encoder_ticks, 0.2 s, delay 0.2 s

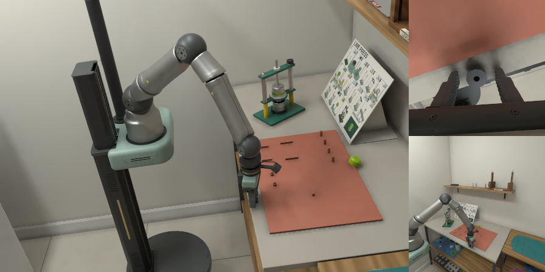R joints 37 45 -8 104 11 31 -36, 413 -349 17, 0 0 -100, -27 -96 0, 52. Torso joints 590. Base. Camera 310 -1575 1086, -2 84 -54, 99 -6 -13
2468,2566,1957,3234,2174,2403,1637,52,590,0,0,2048

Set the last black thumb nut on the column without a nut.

2468,2566,1957,3234,2174,2403,1637,23,590,0,0,2048
